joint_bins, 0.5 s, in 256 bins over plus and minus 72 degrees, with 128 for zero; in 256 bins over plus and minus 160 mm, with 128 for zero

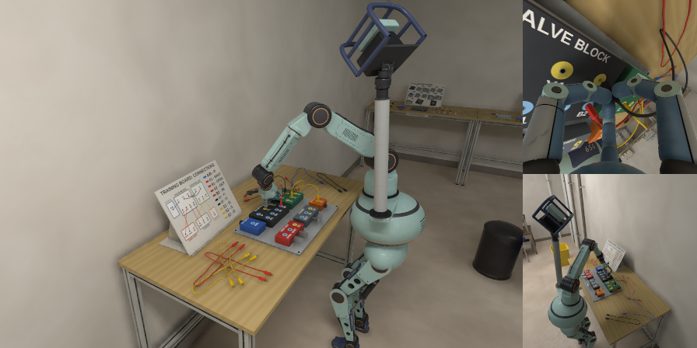R joints -41 45 93 -44 63 153, 437 212 895, 17 -58 -79, 8 -80 60, 6, tips 0 -6 127, 12 5 133, -13 6 133. Torso joints 290. Base. Camera -303 1486 1661, 49 -78 -39, -85 -53 0

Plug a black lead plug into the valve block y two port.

129 129 128 129 126 128 0 128 127 130 129 129 129 127 128 129 128 128 128 128
